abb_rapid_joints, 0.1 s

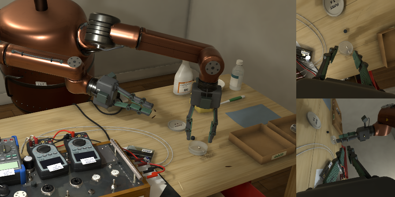R joints 117 -2 -78 71 -144 11 -27, 437 551 932, 7 98 -18, 1 18 98, 14. L joints 125 46 107 91 64 79 80, 430 743 865, 0 0 -100, -13 99 0, 60. Torso joints 183. Camera 1719 836 1659, -86 -19 -47, -25 97 7
T_ROB_R: MoveAbsJ [117.2,-1.6,-77.7,70.8,-143.6,11.2,-26.6], vmax, fine, tool0;
T_ROB_R: g_MoveTo 13.9;
T_ROB_L: MoveAbsJ [124.5,46.4,107.4,91.4,64.4,78.8,80.4], vmax, fine, tool0;
T_ROB_L: g_MoveTo 59.8;
Set_torso [183.5];

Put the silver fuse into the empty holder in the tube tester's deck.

T_ROB_R: MoveAbsJ [117.0,-1.7,-77.7,70.7,-143.8,11.2,-26.7], vmax, fine, tool0;
T_ROB_L: MoveAbsJ [122.8,46.2,107.4,91.6,66.0,79.5,92.4], vmax, fine, tool0;
T_ROB_L: g_MoveTo 24.3;
Set_torso [184.3];
